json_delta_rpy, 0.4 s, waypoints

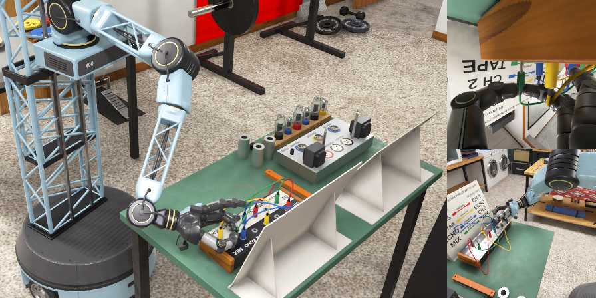R 912 -249 108, 81 55 -21, -55 84 5, 5, tips 0 -17 156, 30 94 176, 0 12 159, -30 94 176. Base. Camera 1485 -1294 1184, -43 71 -55, 83 55 5

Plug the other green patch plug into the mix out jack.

{"arm": {"position": {"x": -13.0, "y": -1.3, "z": -8.6}, "rotation": {"roll": 5.8, "pitch": 3.6, "yaw": -3.8}, "grip": 0.00, "thumb": {"thumb_x": 0.0, "thumb_y": 15.2, "thumb_z": -8.6}, "index": {"index_x": 0.0, "index_y": 0.6, "index_z": -0.3}, "middle": {"middle_x": 0.0, "middle_y": -26.2, "middle_z": -18.2}, "ring": {"ring_x": 0.0, "ring_y": 0.4, "ring_z": 0.2}}}
